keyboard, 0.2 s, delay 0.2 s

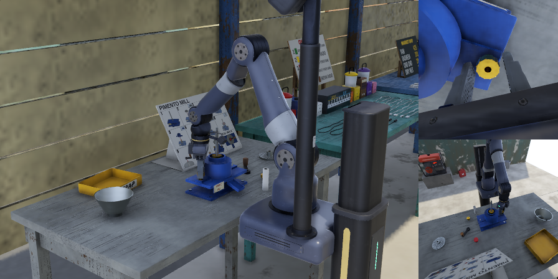R -35 723 1937, 0 100 0, -8 0 -100, 40. Base. Camera 817, 0 29 96, 100 1 0

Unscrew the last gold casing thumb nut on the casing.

> x39
